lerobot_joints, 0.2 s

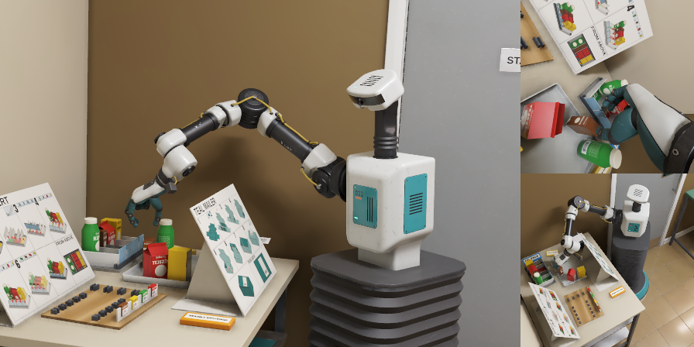R joints -19 130 92 -98 56 -124, 456 -522 1015, -23 -28 -93, 79 -61 -1, 41, tips 15 19 125, 24 75 126, 7 75 125, -10 40 66, -22 39 60. Torso joints 286. Base. Camera 1508 1259 1470, -63 -76 -14, -77 63 5
{"j1.pos": -18.5, "j2.pos": 129.6, "j3.pos": 91.8, "j4.pos": -98.0, "j5.pos": 55.6, "j6.pos": -123.9, "grip.pos": 43, "thumb_x.pos": 14.6, "thumb_y.pos": 18.6, "thumb_z.pos": 124.6, "index_x.pos": 24.1, "index_y.pos": 75.2, "index_z.pos": 125.6, "middle_x.pos": 6.7, "middle_y.pos": 74.9, "middle_z.pos": 125.1, "ring_x.pos": -9.9, "ring_y.pos": 39.7, "ring_z.pos": 65.9, "little_x.pos": -21.5, "little_y.pos": 39.1, "little_z.pos": 59.6, "t1.pos": 285.6, "forward.pos": 0.0, "left.pos": 0.0, "turn_left.pos": 0.0}

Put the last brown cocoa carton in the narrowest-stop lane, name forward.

{"j1.pos": -18.8, "j2.pos": 129.8, "j3.pos": 91.7, "j4.pos": -97.8, "j5.pos": 55.4, "j6.pos": -123.9, "grip.pos": 43, "thumb_x.pos": 14.7, "thumb_y.pos": 18.5, "thumb_z.pos": 124.6, "index_x.pos": 24.0, "index_y.pos": 75.2, "index_z.pos": 125.6, "middle_x.pos": 6.7, "middle_y.pos": 74.9, "middle_z.pos": 125.1, "ring_x.pos": -9.9, "ring_y.pos": 39.9, "ring_z.pos": 65.3, "little_x.pos": -21.5, "little_y.pos": 39.1, "little_z.pos": 59.5, "t1.pos": 285.6, "forward.pos": 0.3, "left.pos": 0.9, "turn_left.pos": -2.9}
